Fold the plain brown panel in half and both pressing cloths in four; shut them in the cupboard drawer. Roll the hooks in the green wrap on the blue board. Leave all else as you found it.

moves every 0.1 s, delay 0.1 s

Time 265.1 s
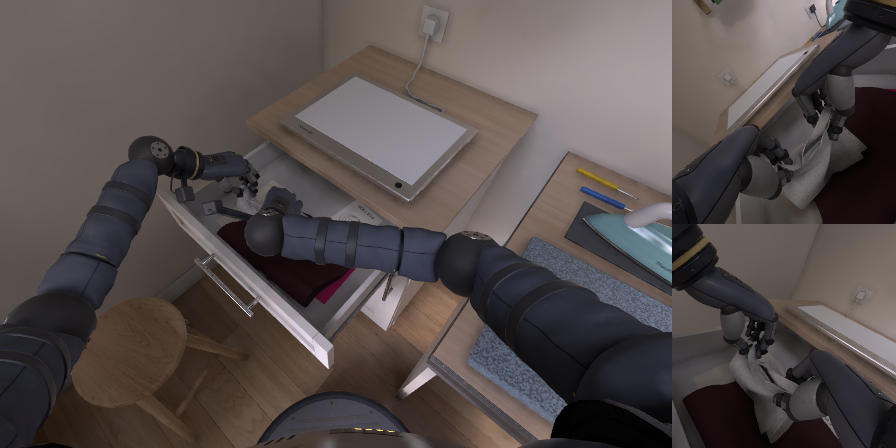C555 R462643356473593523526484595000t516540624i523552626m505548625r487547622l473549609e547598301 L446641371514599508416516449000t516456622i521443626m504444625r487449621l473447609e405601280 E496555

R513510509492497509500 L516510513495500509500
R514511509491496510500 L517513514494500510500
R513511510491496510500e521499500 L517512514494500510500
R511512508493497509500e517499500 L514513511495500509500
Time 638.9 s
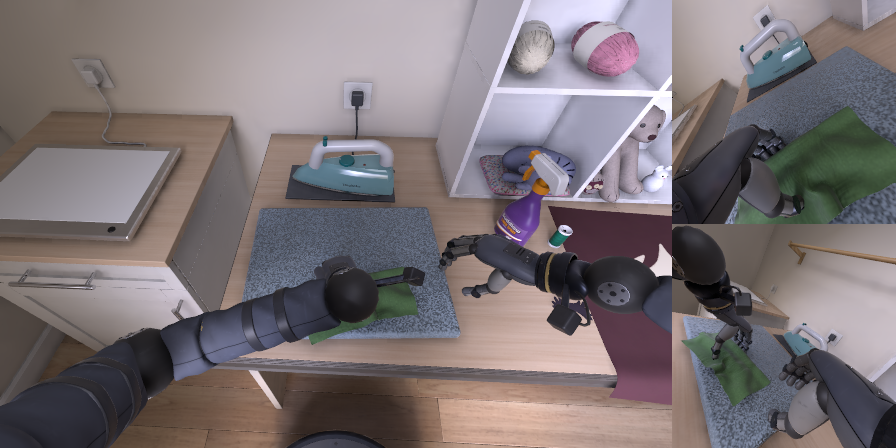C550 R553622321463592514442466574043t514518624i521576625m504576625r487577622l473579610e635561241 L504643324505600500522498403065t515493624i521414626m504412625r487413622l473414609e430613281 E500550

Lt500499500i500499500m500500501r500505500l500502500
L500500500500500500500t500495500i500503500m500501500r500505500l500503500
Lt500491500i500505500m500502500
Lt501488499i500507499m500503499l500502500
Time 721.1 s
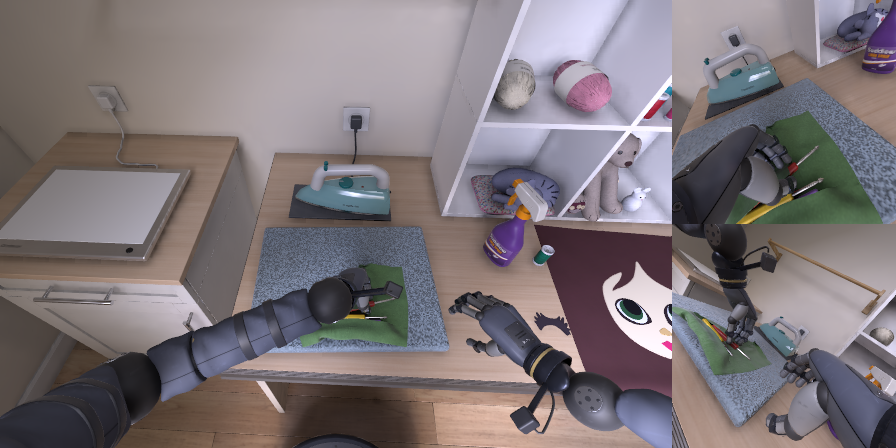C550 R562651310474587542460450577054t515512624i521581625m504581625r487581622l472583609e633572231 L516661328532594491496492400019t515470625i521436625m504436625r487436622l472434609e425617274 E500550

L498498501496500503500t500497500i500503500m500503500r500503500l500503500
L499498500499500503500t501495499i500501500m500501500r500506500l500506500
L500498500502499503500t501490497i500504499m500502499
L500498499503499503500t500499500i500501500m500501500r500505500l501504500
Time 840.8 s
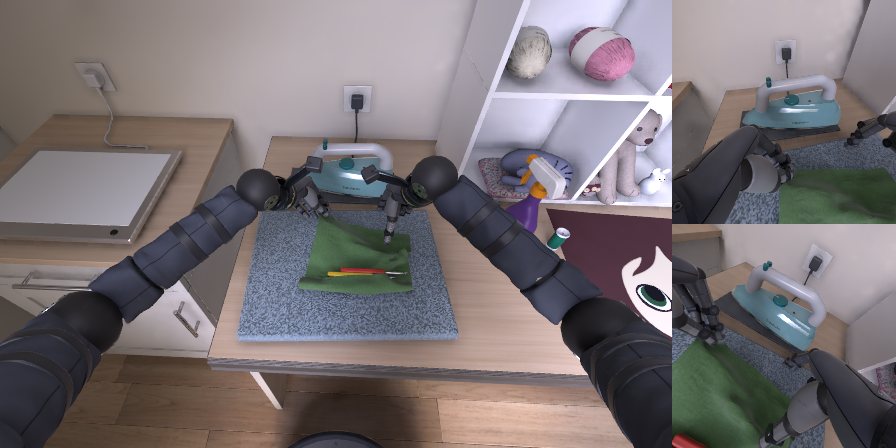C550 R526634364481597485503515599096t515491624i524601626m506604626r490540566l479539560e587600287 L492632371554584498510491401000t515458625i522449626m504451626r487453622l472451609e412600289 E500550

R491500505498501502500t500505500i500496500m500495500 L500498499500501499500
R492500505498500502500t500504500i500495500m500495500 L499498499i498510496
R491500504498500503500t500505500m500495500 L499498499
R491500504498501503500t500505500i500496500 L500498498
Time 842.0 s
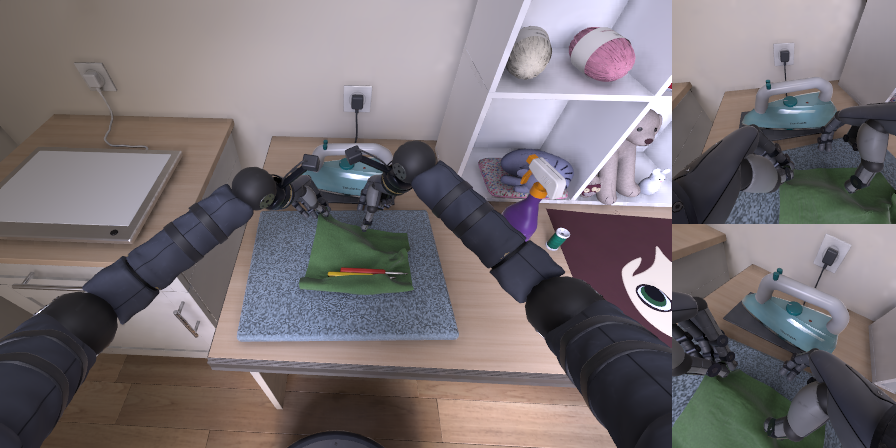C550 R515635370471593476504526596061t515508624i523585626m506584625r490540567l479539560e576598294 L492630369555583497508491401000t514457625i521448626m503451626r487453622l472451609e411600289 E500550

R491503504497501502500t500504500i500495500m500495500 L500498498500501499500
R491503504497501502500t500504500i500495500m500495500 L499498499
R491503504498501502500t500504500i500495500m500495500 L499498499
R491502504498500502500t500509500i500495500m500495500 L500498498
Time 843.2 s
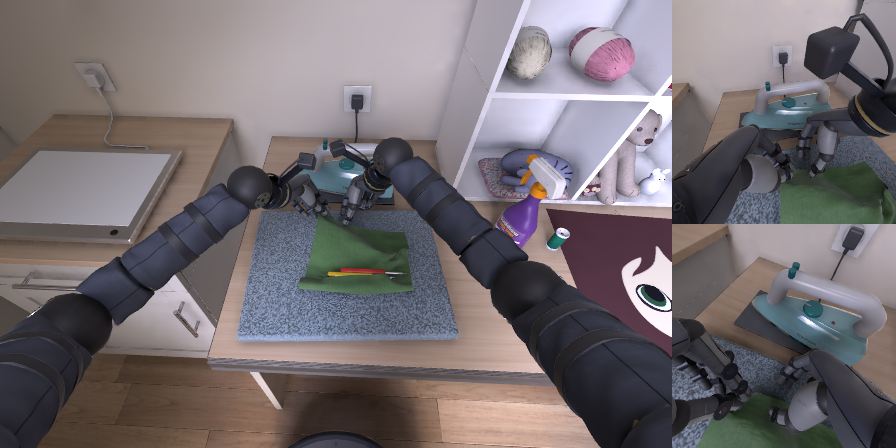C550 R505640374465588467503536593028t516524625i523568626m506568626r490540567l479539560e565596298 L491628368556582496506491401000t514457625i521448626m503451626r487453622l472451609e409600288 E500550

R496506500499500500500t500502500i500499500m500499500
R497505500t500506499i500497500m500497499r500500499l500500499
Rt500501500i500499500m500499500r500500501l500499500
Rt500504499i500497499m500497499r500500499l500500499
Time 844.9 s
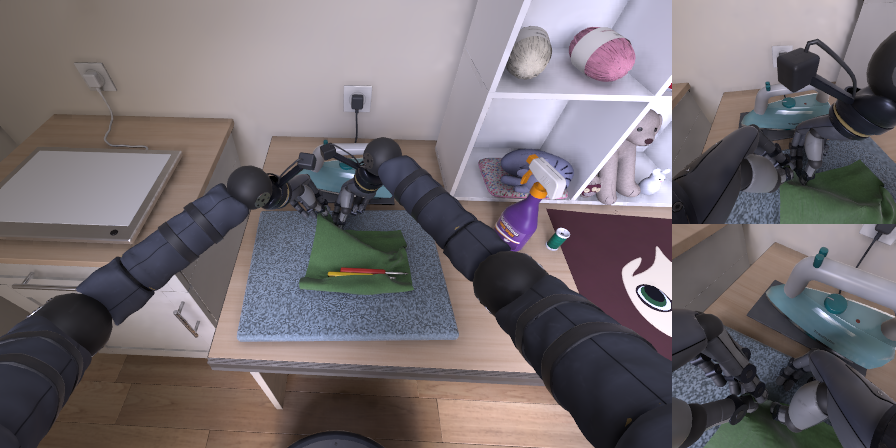C550 R500643371468584457496544590023t515527624i523566625m506566626r490540566l478539560e558594301 L491628368556582496506491401000t514457625i521448626m503451626r487453622l472451609e409600288 E500550

R500500494
R500500495500499500500
R500500495
R500500494500499500500
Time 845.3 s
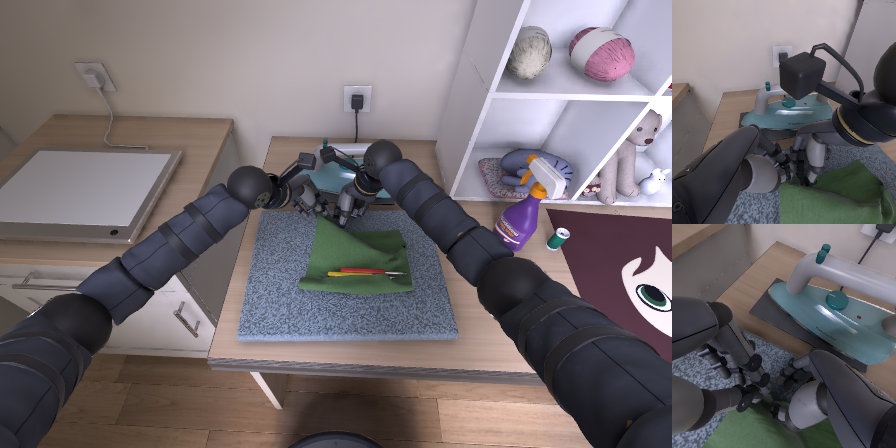C550 R500643369468584457496544590023t515528625i523566625m506566626r490540566l478539560e560595300 L491628368556582496506491401000t514457625i521448626m503451626r487453622l472451609e409600288 E500550

R500500494
R500500495500499500500i500499500
R500500495
R500500494
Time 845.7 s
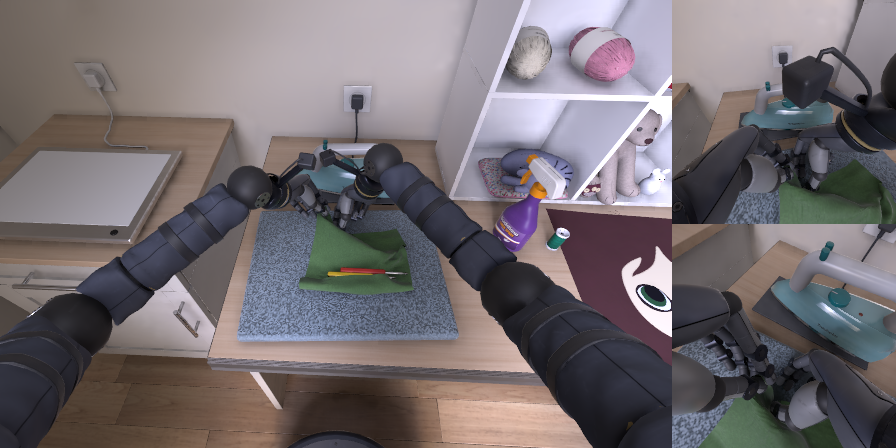C550 R500643367468584457495544590022t515528625i523566625m506566626r490540566l478539560e561597299 L491628368556582496506491401000t514457625i521448626m503451626r487453622l472451609e409600288 E500550

R500500494
R500500495500499500500
R500500497
hold
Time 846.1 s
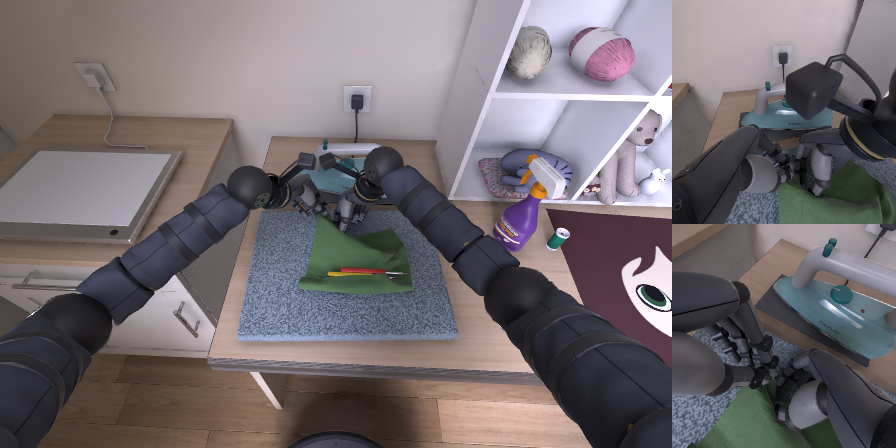C550 R500643365469585457494544590022t515528625i523565625m506566626r490540566l478539560e563598297 L491628368556582496506491401000t514457625i521448626m503451626r487453622l472451609e409600288 E500550

R500500499
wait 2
R503497507502499500500t500499500i500501501 Lt502484493i499512495
R505495513504498500500t500498500i500502501m500501500 Lt503480492i499514495m502507497
R506494516505498501500i500502500 Lt503479491
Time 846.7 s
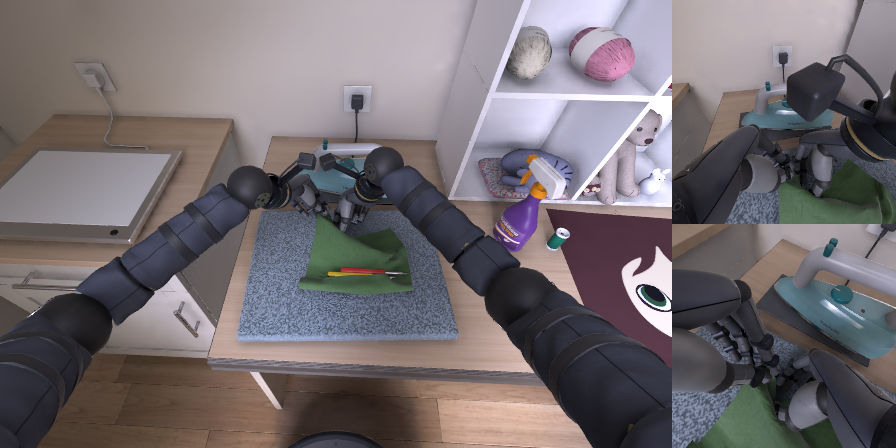C550 R501643365469585457493543590023t515528625i523566625m506566626r490540566l478539560e563598297 L491628368556582496506491401000t514457625i521448626m503451626r487453622l472451609e409600288 E500550

R506494515505497501500t500497500i500503500m500503500
R510493509505494500500m500503500
R512492503506492499500t500498500i500502500m500503500 L500501501500499501500i497514494
R513493500507491499500t500497500i500503500m500503500 L501502501
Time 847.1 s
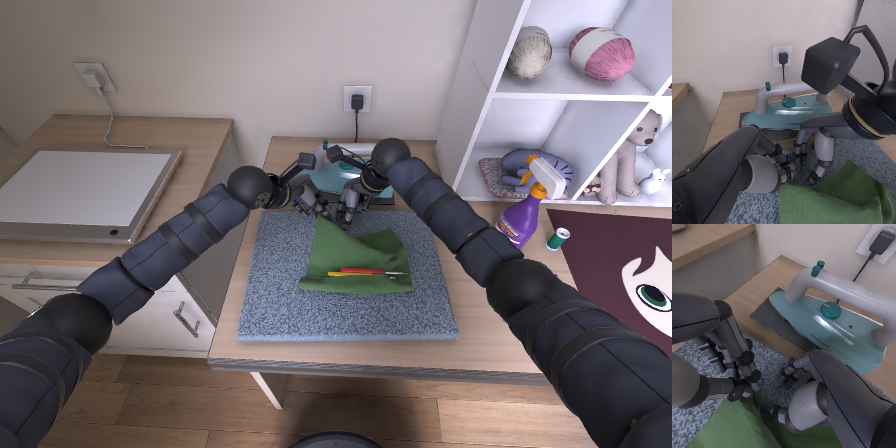C550 R504641371471588462488536592029t515525625i523569626m506569626r490540566l478539560e564596299 L491628368556582496506491401000t516458625i523449626m505451626r487453622l472451609e410600288 E500550

R513493499506490499500 L501502501
R513492499506489500500t500495500i500504500m500504500 L501502501
R513492500506490500500t500497500m500502500 L500502501500499501500
R513493500506490499500t500495500i500505500m500505500 L500502501
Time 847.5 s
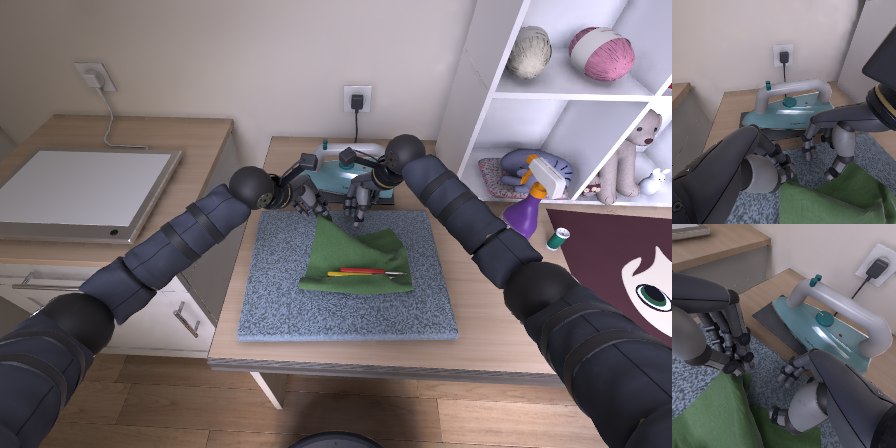C550 R510637371477591466475528593035t515522625i524572626m506572626r490540566l478539560e570596298 L492629369556583497507491401000t515458625i521449626m505451626r487453622l472451609e410600288 E500550

R513493500506490499500t500498500i500502500m500502500e515497498 L501502502
R509497501506490500500t500495500i500505500m500506500e513498498 L501503502
R505500502506490500500t500498500i500502500m500502500 L500503502500499501500e501498503
R503502502506491500500t500494500i500506500m500506500 L500504503
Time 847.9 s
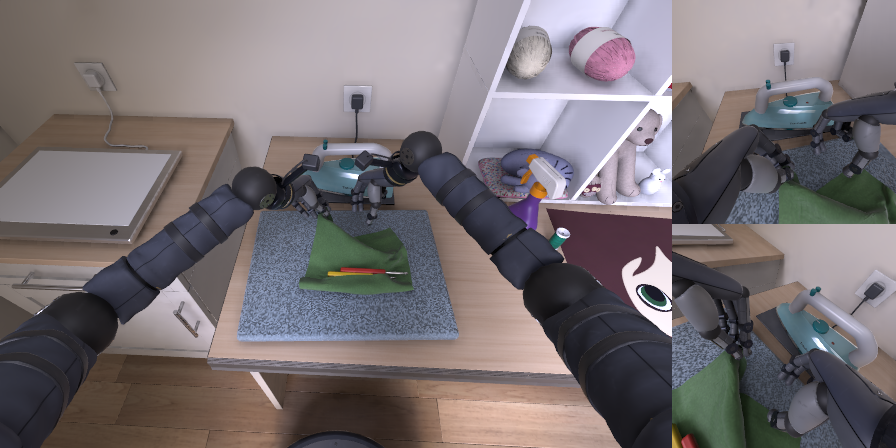C550 R515635372483594472461519590044t515517625i524576626m506577626r490540566l478539560e576595297 L492630370555583497508491401000t515458625i521449626m505451626r487453622l472451609e411600289 E500550

R503502502506491500500t500497500i500502500m500502500 L500504503500499501500
R503503501506491501500t500493500i500506500m500506500 L500505502
R503502502506491501500t500497500i500503500m500503500 L500504502500500501500
R503502502506490500500t500493500i500507500m500507500 L501504502500500502500
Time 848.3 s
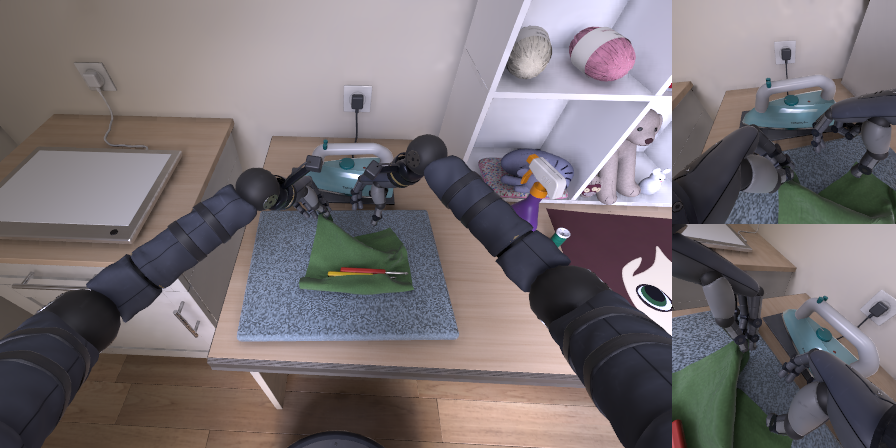C550 R516636373486597479449511585054t515512625i524581626m506582626r490540566l478539560e578595296 L492632371554584498510491401000t515458625i521449626m505451626r487453622l472451609e412600290 E500550

R503502502506490500500t501497500i500503500m500503500 L501504502
R503503502506491500500t501493500i500506500m500506500 L500505503500499501500
R504502502506491501500i500505499m500505499 L500505503
R503502502506490501500t500494499i500506499m500506499 L501504502499499501500
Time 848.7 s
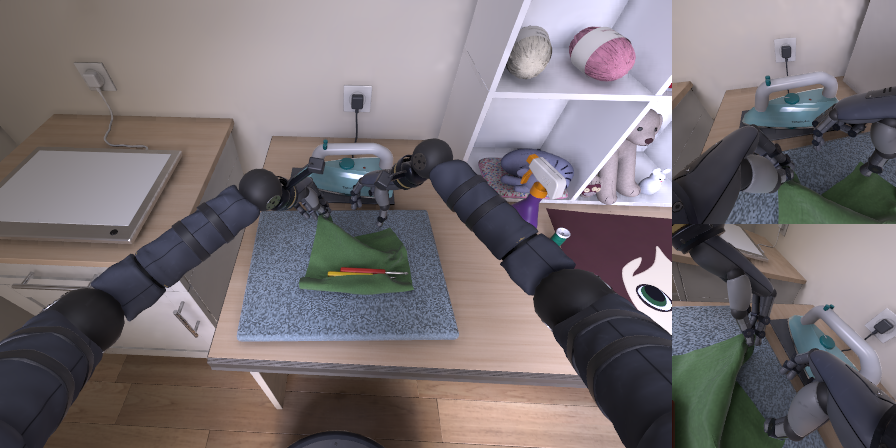C550 R518637374488598485437504578066t515506625i524588626m506588626r490540566l478539560e579596295 L492634372552585498510491401000t515458625i521449626m505451626r487453622l472451609e413600290 E500550

R503502502506490500500t500495500i500505500m500505500 L501504502
R503502502506491500500t500494500i500505500m500505500 L500504502500499501500
R503503501506491500500t500497500m500503500 L500504502
R501504500504493500500t500496500i500503500m500504500 L501504502500500501500
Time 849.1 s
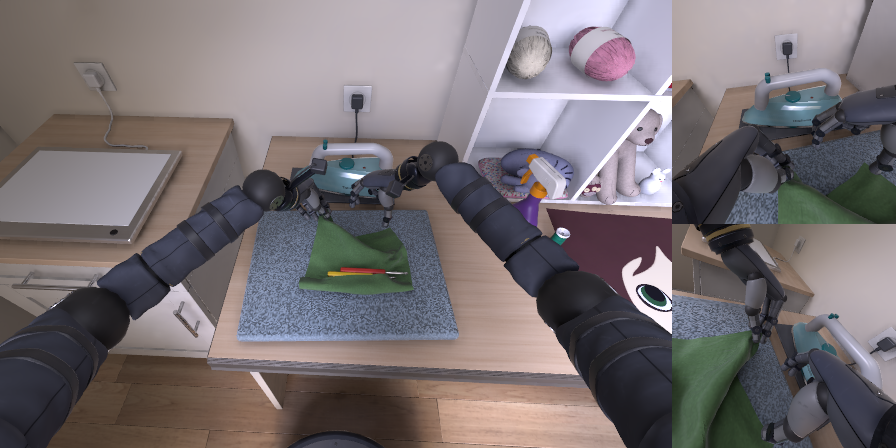C550 R519638375489599493427497568081t515499625i524595626m506595625r490540566l478539560e580596294 L492636373551586498512491401000t515458625i521449626m505451626r487453622l472451609e415600291 E500550

R499504500502495499500t500496500i500504500m500505500 L501504502500500502500
R498504500502495498500m500504500 L500504502
R498504499502495498500t500497500i500504500m500504500 L500504502500499501500
R498504499501496498500 L500504502500499501500
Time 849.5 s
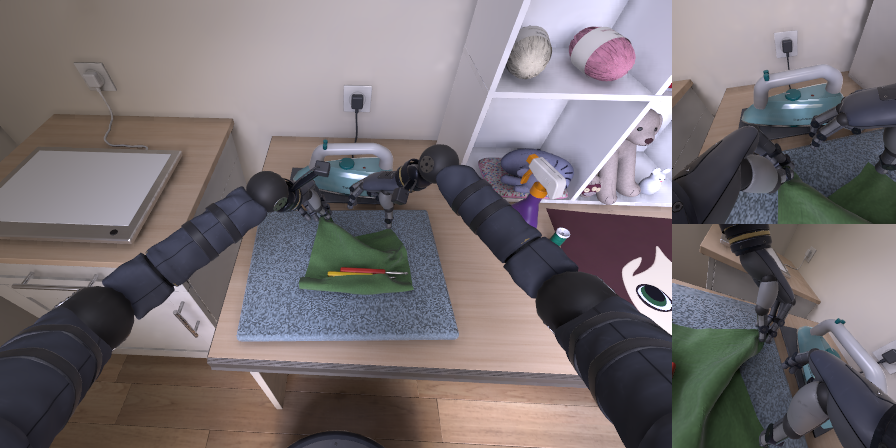C550 R519640376491600497421495561091t515494624i524600625m506600625r490540566l478539560e579596294 L492638374549587498512491401000t515458625i521449626m505451626r487453622l472451609e416600291 E500550

R498504499501496498500t500497499i500503499m500503500 L501503501
R498504499502495498500 L500503501500499501500
R498504499502495498500 L500504501
Ri500501500m500501500 L500503501500500501500
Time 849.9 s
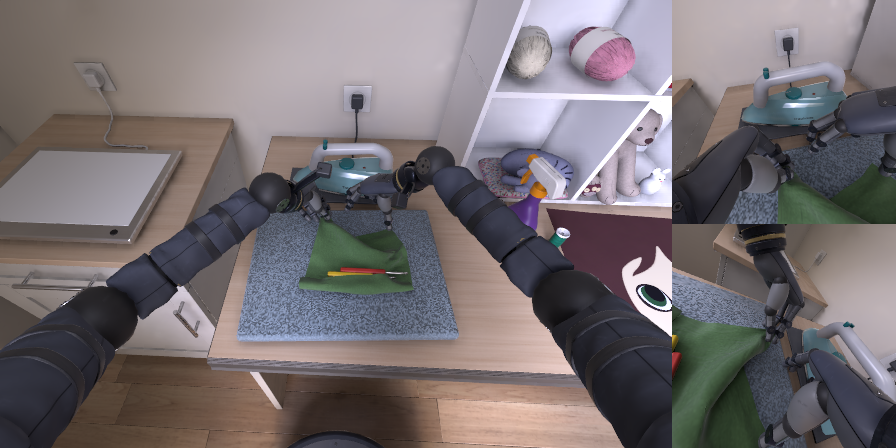C550 R519642375494600498417496555096t515491624i524603625m506603625r490540566l478539560e578596295 L492639374548587499513491401000t515458625i521449626m505451626r487453622l472451609e417600291 E500550

hold
R500500500
hold
hold
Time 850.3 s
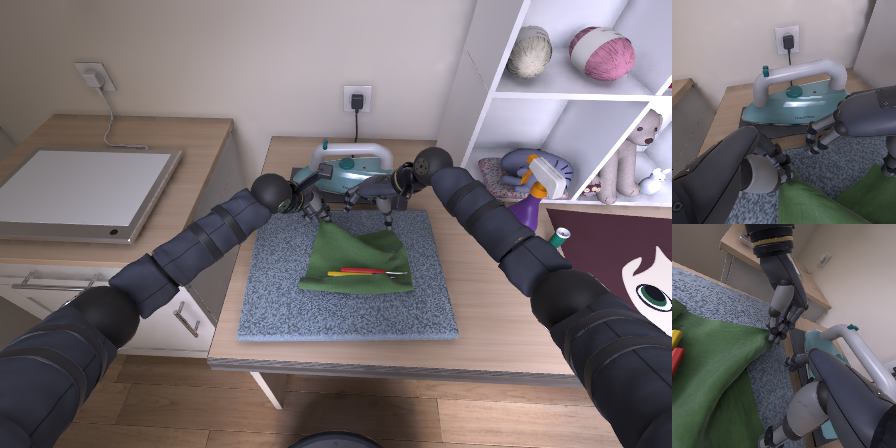C550 R518642375495600499415497553096t515490623i524604625m506604625r490540566l478539560e578596295 L492640375548588499514491401000t515458625i521449626m505451626r487453622l472451609e417600291 E500550

hold
R500502500
R499504499
R499504499
R499504499
R499504500
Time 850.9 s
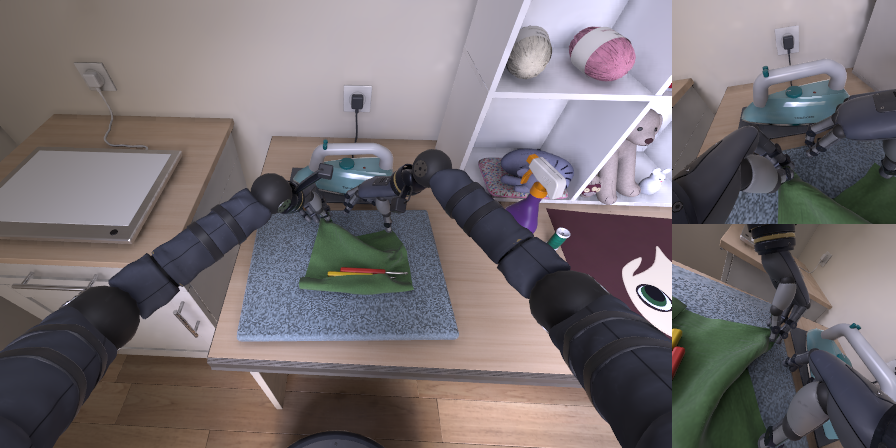C550 R518644375495600499415497553096t515490623i524604625m506604625r490540566l478539560e577597295 L492640375548588499514491401000t515458625i521449626m505451626r487453622l472451609e417600291 E500550

R499505500
R499505499
R499504499
hold
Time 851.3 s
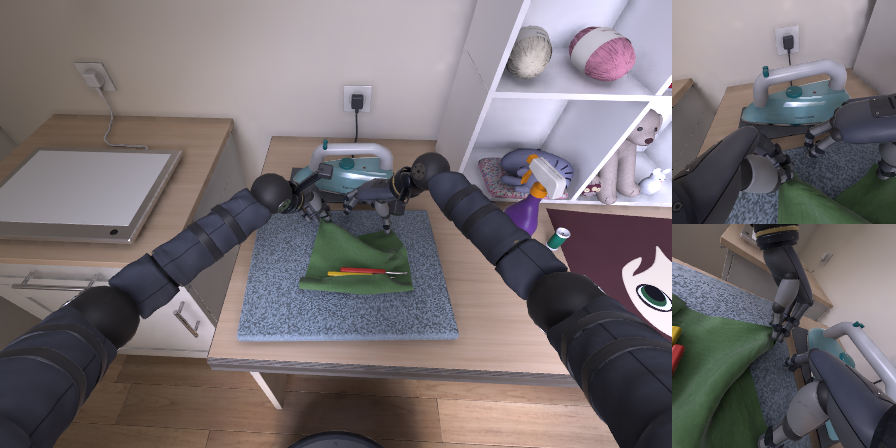C550 R518646375495600499415497553096t515490623i524604625m506604625r490540566l478539560e577597295 L492640375548588499514491401000t515458625i521449626m505451626r487453622l472451609e417600291 E500550

R500501500
R501501500
R502500501500499501500
R503500501
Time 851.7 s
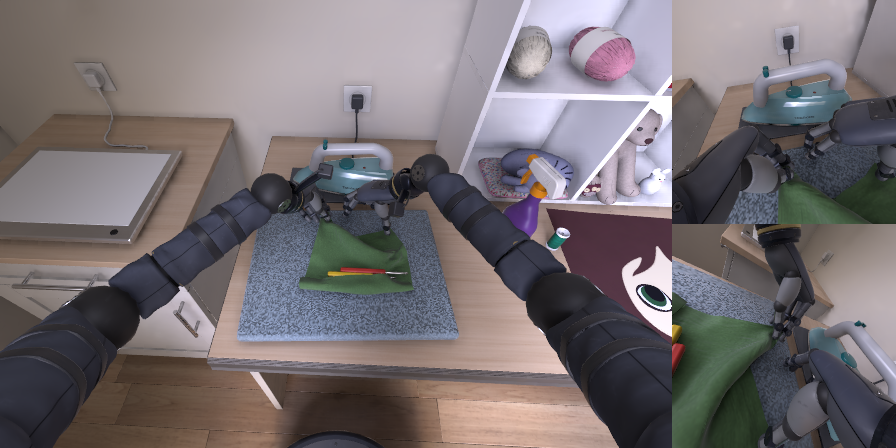C550 R518646375495600499415497553096t515490623i524604625m506604625r490540566l478539560e577597295 L492640375548588499514491401000t515458625i521449626m505451626r487453622l472451609e418600291 E500550

R504500501500499500500
R504501501
R503501501500498500500
R503500501
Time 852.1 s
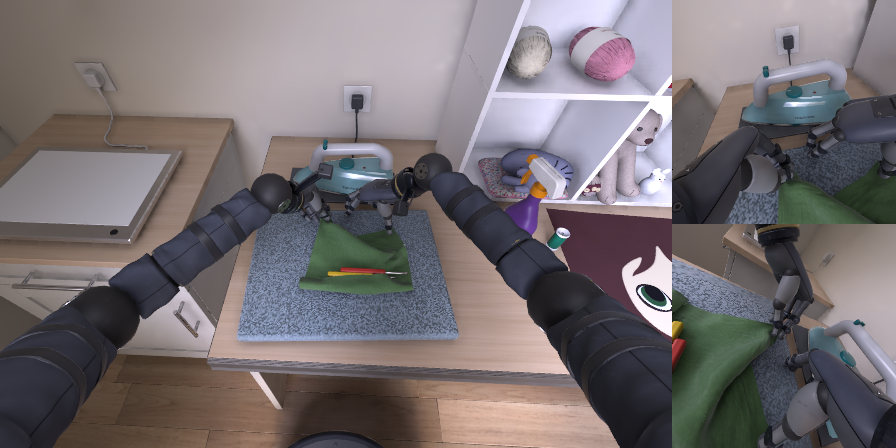C550 R519646376495600499414496552096t516490624i524604625m506604625r490540566l478539560e577597295 L492640375548588499514491401000t515458625i521449626m505451626r487453622l472451609e417600291 E500550

R503500501
R503500501500499500500
R503500501500498500500t498499499
R503500501
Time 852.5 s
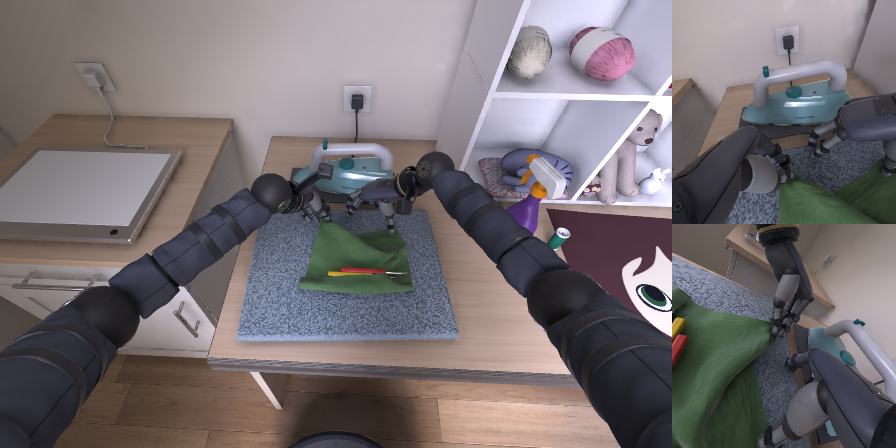C550 R520646376495600498413497550096t516490624i524604625m506604625r490540566l478539560e577596295 L492640375548588499514491401000t515458625i521449626m505451626r487453622l472451609e417600291 E500550

R503500501501499500500
R503500501501499500500
R503500500500498500500t500500501
R503500500
